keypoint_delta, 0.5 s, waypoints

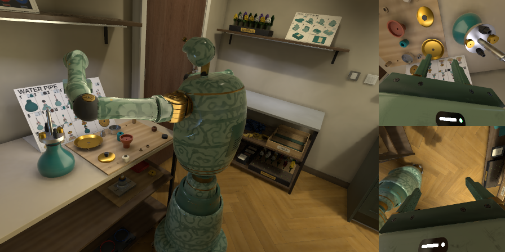R 327 542 1560, 0 100 0, 54 0 84, 110. L -454 424 933, -7 99 9, -87 -1 -50, 50. Base. Camera 716, 6 44 89, 99 -13 0

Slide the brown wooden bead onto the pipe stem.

R500500500 L620582621490495549501494525 B500500500
